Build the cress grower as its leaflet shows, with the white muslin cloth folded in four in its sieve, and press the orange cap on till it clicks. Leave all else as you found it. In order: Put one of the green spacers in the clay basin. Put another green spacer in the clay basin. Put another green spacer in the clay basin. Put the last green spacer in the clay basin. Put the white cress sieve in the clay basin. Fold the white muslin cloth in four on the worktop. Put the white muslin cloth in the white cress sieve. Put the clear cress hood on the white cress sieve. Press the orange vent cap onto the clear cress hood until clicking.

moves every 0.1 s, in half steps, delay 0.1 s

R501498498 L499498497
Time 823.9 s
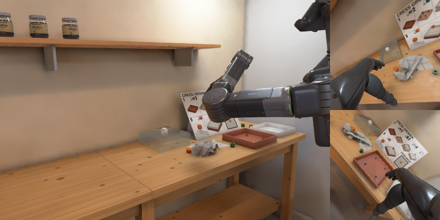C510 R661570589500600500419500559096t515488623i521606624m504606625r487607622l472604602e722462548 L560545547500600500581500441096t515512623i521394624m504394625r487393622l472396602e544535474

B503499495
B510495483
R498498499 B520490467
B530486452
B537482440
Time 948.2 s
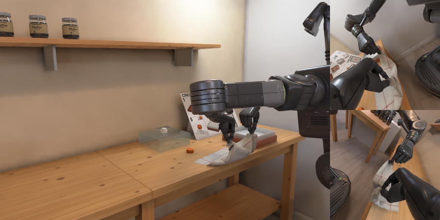C510 R599579549500600490421494438000t515540623i517554624m506545563r490543556l478542551e690536597 L566580523513599507423514438000t515462624i517448626m507456567r490459560l479460554e527522432

R478442525527504511500 L480442531508504533500
R475436531525504512500e486444500 L476434536514502531500
R469424540522502514500e486444497 L471426542521502527500
R466418545520500515500 L467418547527500525500
R463416549519500514500 L465418548530500523500
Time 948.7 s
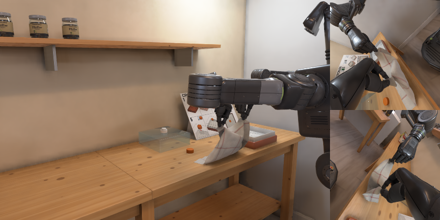C510 R592563558490599512420500440000t515540623i517554624m506545563r490543556l478542551e686522597 L558564533486597519420500440000t515462624i517448626m507456567r490459560l479460554e526517437

R462414550520500515500 L463416549530500523500
R462422550520500515500 L463424549529500524500
R463430552520500515500 L463430552530500523500
R463442552517500515500e485472493 L465444551530500523500i500506498
R463452552517500515500e488476493 L463456549527500522500
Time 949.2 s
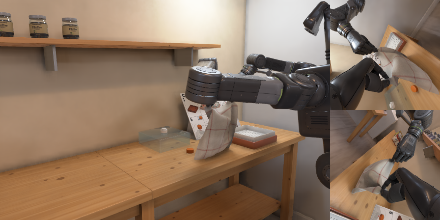C510 R581543572479593529420500440000t515540623i517554624m506545563r490543556l478542551e683513596 L547544547468584543420500440000t515462624i517448626m507456567r490459560l479460554e525513439

R463464552519500514500 L463466549527500522500t501493498i501507498
R463468552520500515500 L462470550529500521500t501495498i501505498
R462472550517500515500 L462472550529500521500t501494498i501506498
R463472549517500515500 L465472548526500521500t501493498i501507498m500500499
R472476541515500511500 L472478541521500517500t501492498r500499499l500499499
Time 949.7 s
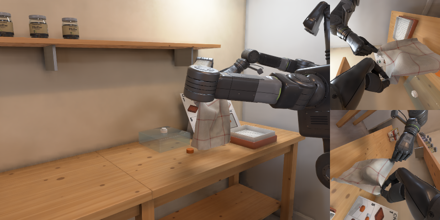C510 R570534586468585543420500440000t515540623i517554624m506545563r490543556l478542551e679509594 L537536561454564561420500440000t515462624i517448626m507456567r490459560l479460554e525513443

R480482531511500509500 L480484531516500513500t501490498i501509497m500500498r500499498l500499498
R491488516506500505500 L491490516510500508500t501493498i501505498
R499494506 Lm500501500r500500499l501500500
Li501506498m500500501r500500501
Ll500501501
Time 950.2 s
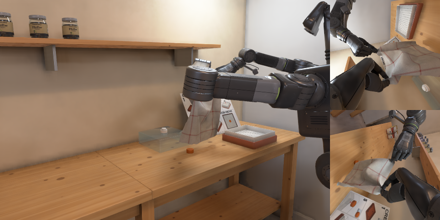C510 R566531592464580548420500440000t515540623i517554624m506545563r490543556l478542551e677509593 L533533567450554567420500440000t515461624i517447626m507456566r490458558l479459553e524512445

L502498499m500500501
Lr500500501l500500501
Lm500500501
hold
hold
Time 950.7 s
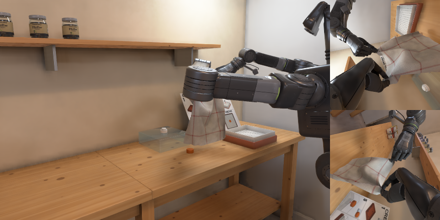C510 R566531592464580548420500440000t515540623i517554624m506545563r490543556l478542551e677509593 L532533567450554567420500440000t515462624i516448626m507456567r490458560l478460554e524513445

R505496497 L505496497
R504496495 Le503494498
hold
R503498498
hold
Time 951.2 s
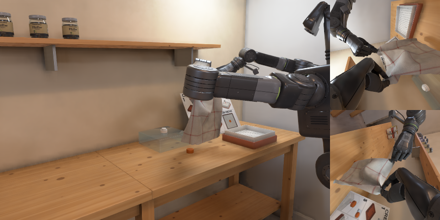C510 R566531592464580548420500440000t515540623i517554624m506545563r490543556l478542551e677509594 L533533566450554567420500440000t515462624i516448626m507456568r490458560l478459554e524512445

hold
hold
hold
hold
hold
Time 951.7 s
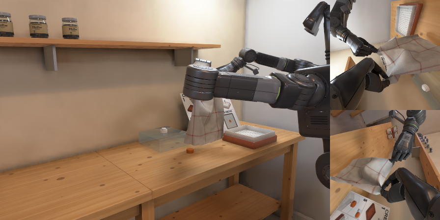C510 R566531592464580548420500440000t515540623i517554624m506545563r490543556l478542551e677509594 L533533566450554567420500440000t515462624i516448626m507456568r490458560l478459554e524512445

hold
hold
hold
hold
hold
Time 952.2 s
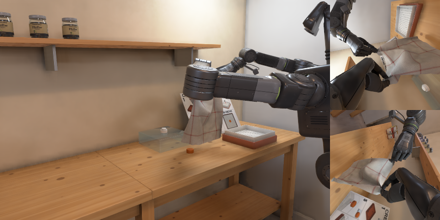C510 R566531592464580548420500440000t515540623i517554624m506545563r490543556l478542551e677509594 L533533566450554567420500440000t515462624i516448626m507456568r490458560l478459554e524512445

hold
hold
hold
hold
hold
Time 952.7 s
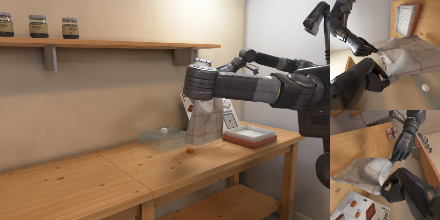C510 R566531592464580548420500440000t515540623i517554624m506545563r490543556l478542551e677509594 L533533566450554567420500440000t515462624i516448626m507456568r490458560l478459554e524512445

hold
hold
hold
hold
hold
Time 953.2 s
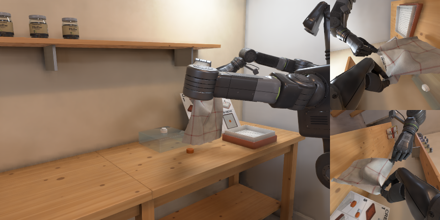C510 R566531592464580548420500440000t515540623i517554624m506545563r490543556l478542551e677509594 L533533566450554567420500440000t515462624i516448626m507456568r490458560l478459554e524512445

hold
hold
hold
hold
hold
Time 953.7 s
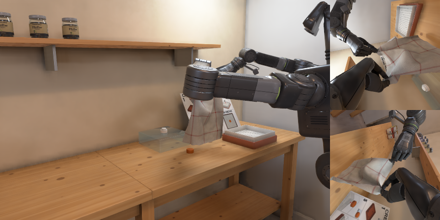C510 R566531592464580548420500440000t515540623i517554624m506545563r490543556l478542551e677509594 L533533566450554567420500440000t515462624i516448626m507456568r490458560l478459554e524512445

hold
hold
hold
hold
hold
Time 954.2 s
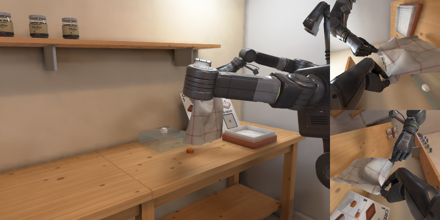C510 R566531592464580548420500440000t515540623i517554624m506545563r490543556l478542551e677509594 L533533566450554567420500440000t515462624i516448626m507456568r490458560l478459554e524512445

hold
hold
hold
hold
hold
hold
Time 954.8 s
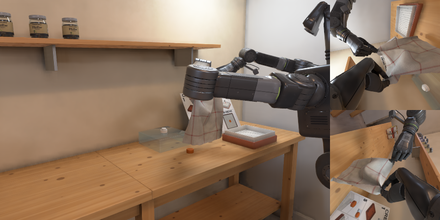C510 R566531592464580548420500440000t515540623i517554624m506545563r490543556l478542551e677509594 L533533566450554567420500440000t515462624i516448626m507456568r490458560l478459554e524512445

hold
hold
hold
hold
hold
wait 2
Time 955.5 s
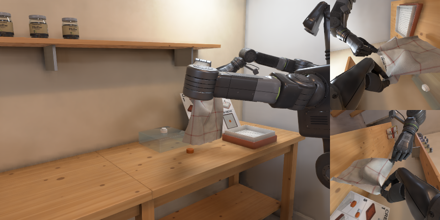C510 R566531592464580548420500440000t515540623i517554624m506545563r490543556l478542551e677509594 L533533566450554567420500440000t515462624i516448626m507456568r490458560l478459554e524512445

hold
hold
hold
hold
hold
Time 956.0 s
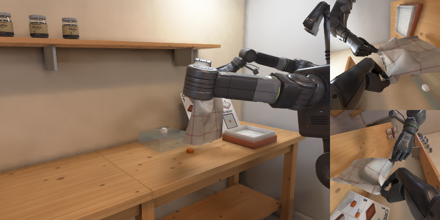C510 R566531592464580548420500440000t515540623i517554624m506545563r490543556l478542551e677509594 L533533566450554567420500440000t515462624i516448626m507456568r490458560l478459554e524512445

hold
hold
hold
hold
hold
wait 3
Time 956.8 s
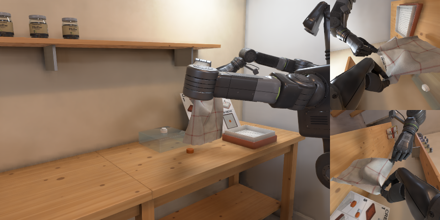C510 R566531592464580548420500440000t515540623i517554624m506545563r490543556l478542551e677509594 L533533566450554567420500440000t515462624i516448626m507456568r490458560l478459554e524512445

hold
hold
hold
hold
hold
L503498501500492500500
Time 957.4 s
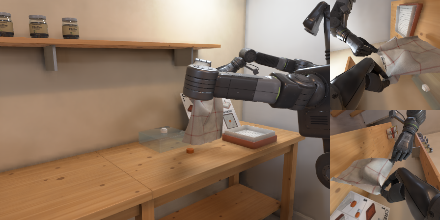C510 R566531592464580548420500440000t515540623i517554624m506545563r490543556l478542551e677509594 L533533566450554567420500440000t515462624i516448626m507456568r490458560l478459554e524512445

L506498501500482500500
L507498503500474500500
L507498503498468501500
L506496501500466500500
L506496501501464502500
